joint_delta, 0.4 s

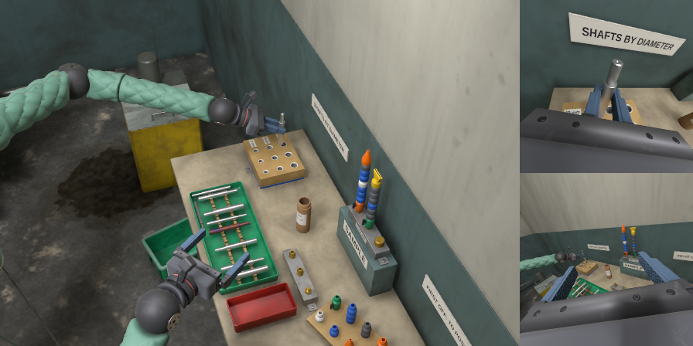R joints 40 30 -26 122 -119 48 -1, 768 -45 422, 57 82 -7, 82 -57 2, 110. L joints 41 69 -50 87 -146 21 46, 921 668 143, 92 2 -38, 3 -100 1, 19. Torso joints 677. Base. Camera 861 -853 1459, -1 71 -71, 100 -1 -2

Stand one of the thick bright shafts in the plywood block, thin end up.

R500501501501500500500500 L457479552461484449473481 B500500500
